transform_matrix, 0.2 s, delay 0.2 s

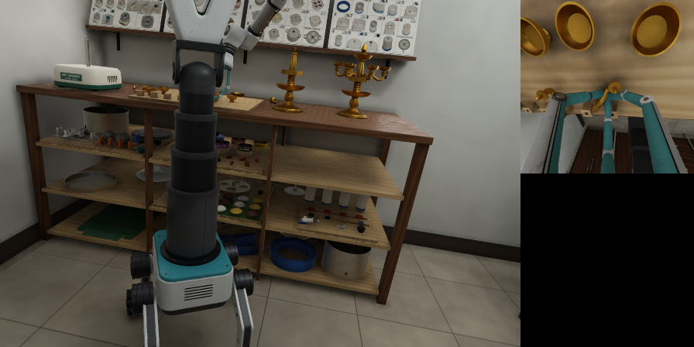R 497 -160 833, -14 33 -94, -92 -38 0, 5, tips 0 -14 199, 4 4 198, -4 5 198. Base. Camera -947 172 1016, 87 -36 -33, -35 -93 10
matrix: 0.357 -0.924 -0.136 0.497 -0.865 -0.382 0.325 -0.160 -0.353 0.001 -0.936 0.833; gripper: 0.005; thumb: 0.000 -0.014 0.199; index: 0.004 0.004 0.198; middle: -0.004 0.005 0.198
base: 0.000 0.000 0.000

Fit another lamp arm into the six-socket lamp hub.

matrix: 0.357 -0.924 -0.136 0.497 -0.865 -0.382 0.325 -0.159 -0.353 0.001 -0.936 0.843; gripper: 0.013; thumb: 0.000 0.005 0.192; index: -0.013 -0.012 0.189; middle: 0.010 -0.010 0.190
